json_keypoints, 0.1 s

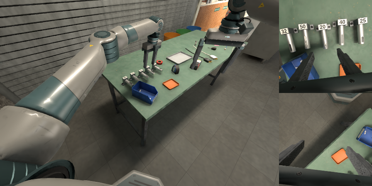R 657 -192 277, 0 0 -100, 0 100 0, 128. L 818 126 155, 4 7 -100, 81 -58 -1, 70. Camera 135 20 567, 67 18 -72, 25 -97 0
{"right": {"points": [656.9, -192.1, 397.0, 656.6, -266.1, 277.0, 656.7, -118.1, 276.9]}, "left": {"points": [813.0, 117.6, 274.7, 854.8, 100.3, 154.8, 781.7, 152.3, 155.4]}}

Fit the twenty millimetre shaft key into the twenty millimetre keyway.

{"right": {"points": [657.2, -191.9, 396.4, 657.1, -266.1, 276.5, 657.1, -118.1, 276.3]}, "left": {"points": [809.0, 112.1, 285.8, 849.9, 94.6, 165.7, 776.8, 146.5, 166.7]}}
